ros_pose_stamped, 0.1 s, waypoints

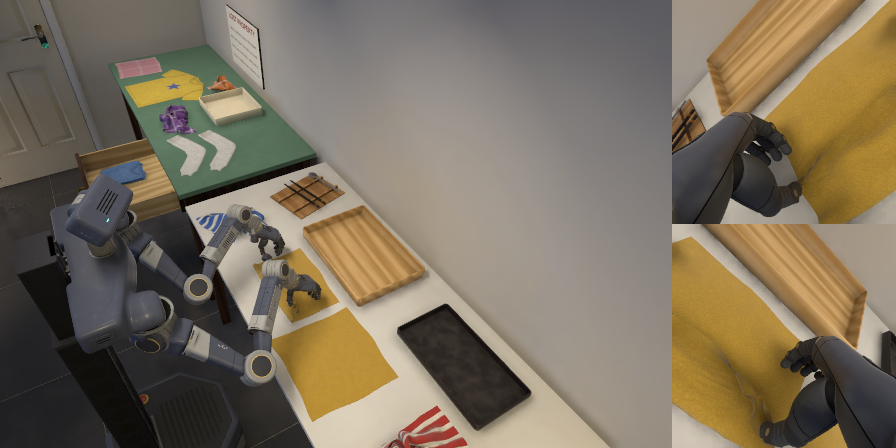R 555 -116 848, -10 -1 -100, 99 13 -10, 71, tips 15 5 124, 21 89 125, 4 93 125, -12 94 122, -28 93 108. L 558 143 846, -10 1 -100, -99 13 10, 34, tips 15 -22 124, 21 -72 125, 4 -72 125, -13 -72 121, -28 -74 109. Base. Camera 112 -1120 2159, 38 65 -66, 87 -50 0
right_pose: {position: {x: 0.5555, y: -0.1155, z: 0.8484}, orientation: {x: -0.658, y: -0.752, z: 0.036, w: 0.033}}
right_gripper: {position: 0.0712}
right_thumb: {thumb_x: 0.0150, thumb_y: 0.0050, thumb_z: 0.1241}
right_index: {index_x: 0.0211, index_y: 0.0893, index_z: 0.1250}
right_middle: {middle_x: 0.0041, middle_y: 0.0931, middle_z: 0.1249}
right_ring: {ring_x: -0.0124, ring_y: 0.0945, ring_z: 0.1215}
right_little: {little_x: -0.0279, little_y: 0.0931, little_z: 0.1078}
left_pose: {position: {x: 0.5579, y: 0.1434, z: 0.8464}, orientation: {x: 0.657, y: -0.753, z: -0.038, w: 0.032}}
left_gripper: {position: 0.0343}
left_thumb: {thumb_x: 0.0149, thumb_y: -0.0223, thumb_z: 0.1239}
left_index: {index_x: 0.0215, index_y: -0.0716, index_z: 0.1252}
left_middle: {middle_x: 0.0044, middle_y: -0.0716, middle_z: 0.1250}
left_ring: {ring_x: -0.0129, ring_y: -0.0724, ring_z: 0.1215}
left_little: {little_x: -0.0276, little_y: -0.0744, little_z: 0.1092}
base: {forward: 0.0000, left: 0.0000, turn_left: 0.000}

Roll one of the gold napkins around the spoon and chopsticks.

right_pose: {position: {x: 0.5722, y: -0.1217, z: 0.8471}, orientation: {x: -0.654, y: -0.754, z: 0.044, w: 0.039}}
right_gripper: {position: 0.0424}
right_thumb: {thumb_x: 0.0149, thumb_y: 0.0200, thumb_z: 0.1241}
right_index: {index_x: 0.0211, index_y: 0.0734, index_z: 0.1251}
right_middle: {middle_x: 0.0041, middle_y: 0.0771, middle_z: 0.1249}
right_ring: {ring_x: -0.0124, ring_y: 0.0786, ring_z: 0.1216}
right_little: {little_x: -0.0277, little_y: 0.0785, little_z: 0.1088}
left_pose: {position: {x: 0.5757, y: 0.1412, z: 0.8455}, orientation: {x: 0.656, y: -0.753, z: -0.045, w: 0.037}}
left_gripper: {position: 0.0349}
left_thumb: {thumb_x: 0.0150, thumb_y: -0.0218, thumb_z: 0.1239}
left_index: {index_x: 0.0214, index_y: -0.0717, index_z: 0.1247}
left_middle: {middle_x: 0.0044, middle_y: -0.0719, middle_z: 0.1249}
left_ring: {ring_x: -0.0129, ring_y: -0.0727, ring_z: 0.1214}
left_little: {little_x: -0.0275, little_y: -0.0747, little_z: 0.1092}
base: {forward: -0.0002, left: -0.0002, turn_left: 0.000}
